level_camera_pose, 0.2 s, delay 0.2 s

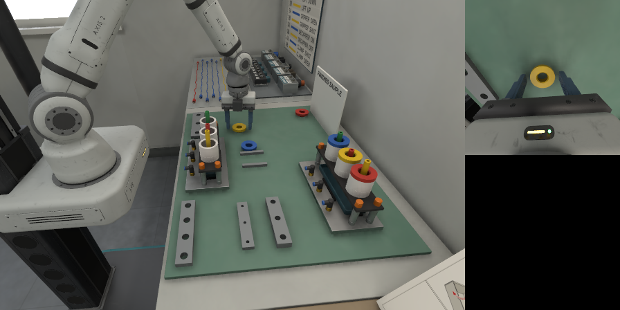R 9 451 787, 0 100 0, 99 0 -11, 67. Base. Camera 1302, -2 59 80, 100 3 0
R502613447500600500599500489067 B500500500

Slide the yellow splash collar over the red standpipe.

R502613447500600500599500489044
